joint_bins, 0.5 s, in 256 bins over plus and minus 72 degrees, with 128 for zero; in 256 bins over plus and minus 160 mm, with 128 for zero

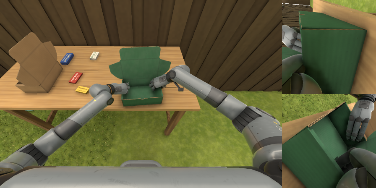R joints 38 42 -47 87 78 -53 -68, 613 -115 32, 34 0 -94, -8 100 -3, 27, tips 17 29 122, 26 72 124, 6 72 124, -14 68 121. L joints 12 37 -36 103 41 -32 -67, 605 121 41, 75 3 -66, -4 100 0, 4, tips 16 -35 124, 24 -55 125, 6 -55 124, -13 -54 121. Torso joints 679. Base. Head 0 54. Camera 121 0 644, 59 0 -81, 0 -100 0

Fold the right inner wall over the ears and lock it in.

121 125 143 117 157 127 101 19 128 134 126 128 123 127 128 124 127 128 126 127 128 128 128 128 128 128 128 0 128 128 128 128 128 128 128 128 128 128 128 128 128 128 128 128 128 128
